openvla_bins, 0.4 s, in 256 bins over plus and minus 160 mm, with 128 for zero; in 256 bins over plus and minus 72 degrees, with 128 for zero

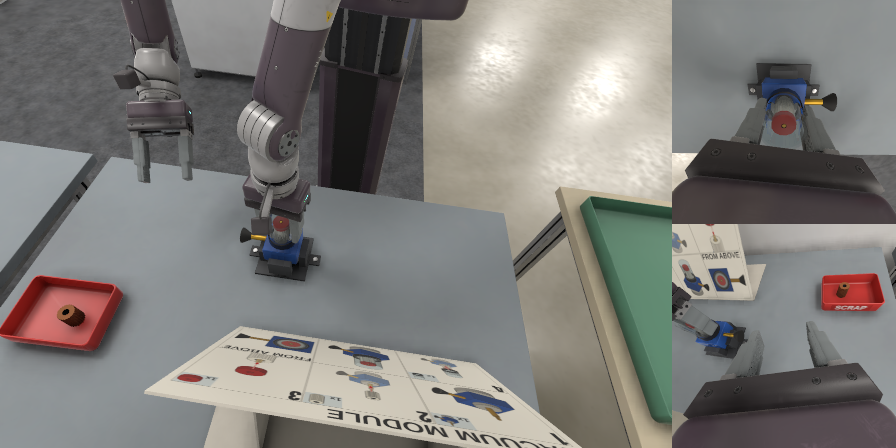R -299 -87 609, 8 100 0, -99 8 -12, 61. L -98 9 629, -6 58 81, -95 -28 13, 48. Base. Camera 1449, 6 -57 -82

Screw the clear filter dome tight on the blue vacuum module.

128 128 128 128 128 128 166 128 128 127 128 135 137 115 128 128 128
